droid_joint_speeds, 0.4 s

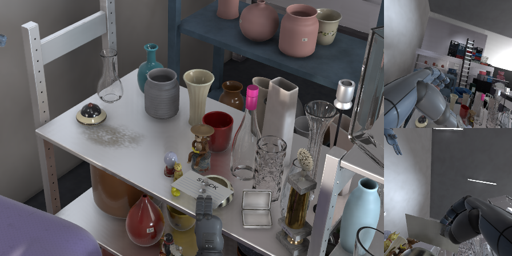R joints 77 66 -115 111 -91 -82 154, 476 -279 67, 91 38 15, -14 -5 99, 0, tips 17 32 105, 26 46 107, 7 46 107. L joints 80 39 -5 122 75 -91 82, 367 204 385, 29 -86 -43, -92 -13 -37, 83, tips 17 11 104, 26 -92 107, 7 -92 107. Torso joints 729. Camera -576 -705 1088, 75 33 -58, 42 -91 3

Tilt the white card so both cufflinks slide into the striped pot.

[0.01, 0.01, 0.00, 0.02, 0.02, 0.02, -0.01, 1.00, 0.000, 0.000, 0.000, 0.000, 0.000, 0.000, 0.000, 0.000, 0.000, 0.00, 0.00, 0.00, 0.00, 0.00, 0.00, 0.00, 0.00, 0.000, 0.000, 0.000, 0.000, 0.000, 0.000, 0.000, 0.000, 0.000, 0.000]
